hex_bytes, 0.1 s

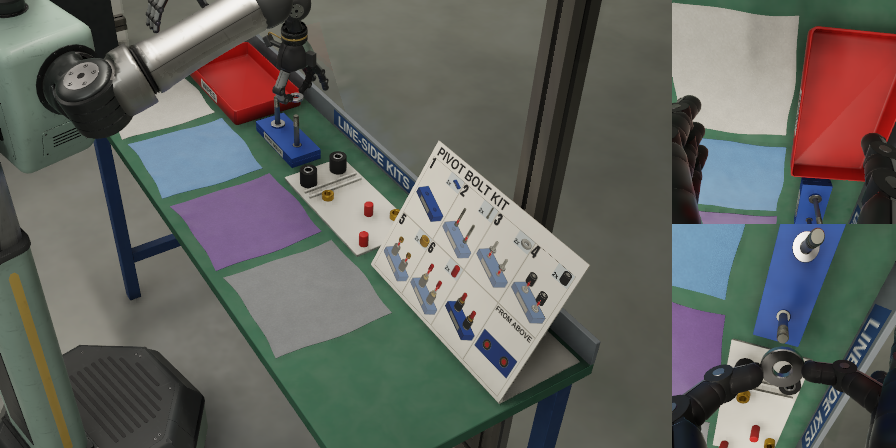R -92 1060 1730, -1 100 0, 61 0 79, 28, tips 0 -25 129, 23 91 139, 0 21 130, -23 82 143. L -397 1003 2024, 0 100 -1, 85 1 52, 126, tips 0 76 145, 23 -74 147, 0 -74 147, -23 -74 147. Base. Camera 1224, 0 64 77, 100 0 0

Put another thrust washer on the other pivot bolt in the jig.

7FE804823800800800E53800800800800800800800800800800800800800800800800800800000800800800800800800800800800800800800800800800
